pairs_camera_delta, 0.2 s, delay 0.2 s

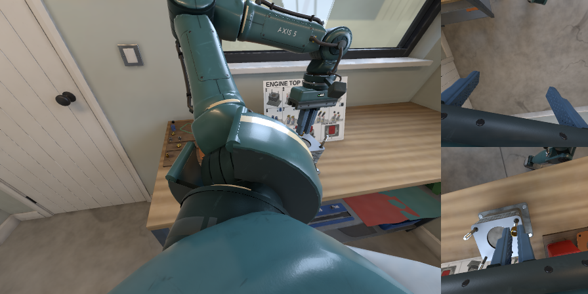R 249 -53 442, 4 83 55, -99 12 -11, 10. L -459 200 120, 0 77 64, -22 63 -75, 110. Base. Head -77 40. Camera 455, 0 -77 -64

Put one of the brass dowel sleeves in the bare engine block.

R: position x=+0 y=+3 z=+5 rotation rx=+0.0 ry=-0.3 rz=+0.4 grip=-10 | L: position x=+0 y=+0 z=+0 | base forward=+0 left=+0 turn_left=+0.0 | head pan=+0.2 tilt=+0.0
